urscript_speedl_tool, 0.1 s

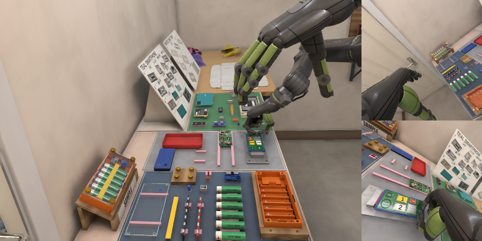R 227 504 926, -7 100 -4, -92 -4 40, 0, tips 18 35 106, 19 55 108, 7 43 69, -10 41 61, -22 40 55. L 139 154 412, 0 100 0, 99 0 -12, 96, tips 15 12 123, 21 -106 124, 4 -106 125, -13 -107 122, -28 -104 102. Base. Camera 1368, -3 42 91, 100 7 0

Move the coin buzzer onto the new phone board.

speedl(in_tool([0.000, 0.000, 0.000, 0.00, 0.00, 0.00]), a=5) # right
rq_move(249) # right
set_thumb([0.002, -0.030, -0.001]) # right
set_index([0.000, 0.021, -0.005]) # right
set_middle([0.000, 0.000, 0.000]) # right
set_ring([0.000, 0.000, 0.000]) # right
set_little([0.000, 0.000, 0.000]) # right
speedl(in_tool([0.000, 0.000, 0.000, 0.00, 0.00, 0.00]), a=5) # left
rq_move(0) # left
set_thumb([0.000, 0.000, 0.000]) # left
set_index([0.000, 0.000, 0.000]) # left
set_middle([0.000, 0.000, 0.000]) # left
set_ring([0.000, 0.000, 0.000]) # left
set_little([0.000, 0.000, 0.000]) # left
set_base([0.000, 0.000, 0.00])
